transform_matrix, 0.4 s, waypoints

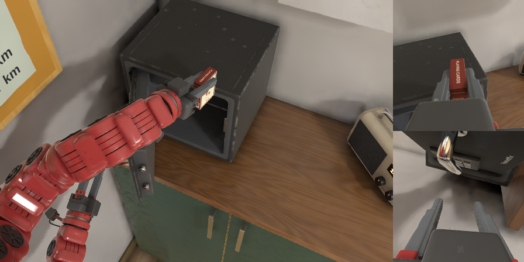R 506 287 118, 91 36 22, 25 -4 -97, 48. L 719 87 372, 96 -1 -29, -3 -100 -5, 21. Camera 206 -237 975, 50 34 -79, 57 -82 0
right matrix: 0.341 0.245 0.907 0.506 -0.932 -0.037 0.361 0.287 0.122 -0.969 0.216 0.118; gripper: 0.048
left matrix: 0.290 -0.025 0.957 0.719 -0.056 -0.998 -0.010 0.087 0.955 -0.050 -0.291 0.372; gripper: 0.021

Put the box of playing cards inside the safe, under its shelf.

right matrix: 0.344 0.246 0.906 0.505 -0.931 -0.036 0.363 0.288 0.122 -0.969 0.216 0.118
left matrix: 0.269 0.415 0.869 0.711 0.112 -0.910 0.400 0.112 0.957 -0.010 -0.291 0.221; gripper: 0.015
